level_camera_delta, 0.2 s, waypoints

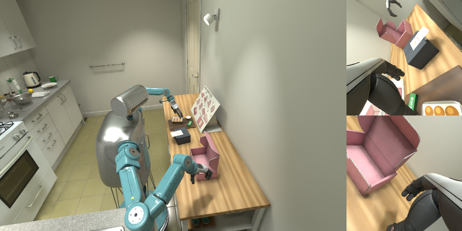R 96 781 607, 0 100 0, 93 0 37, 66, tips 15 6 124, 21 87 126, 4 87 125. L -8 787 1304, 28 96 5, -45 9 89, 96, tips 15 10 124, 21 -104 125, 4 -104 126. Base. Camera 911, -3 52 85, 100 6 0

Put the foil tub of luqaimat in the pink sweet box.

R500500500500500500499t500500500i500500500m500500500 L494506520504519496500t500500500i500500500m500500500
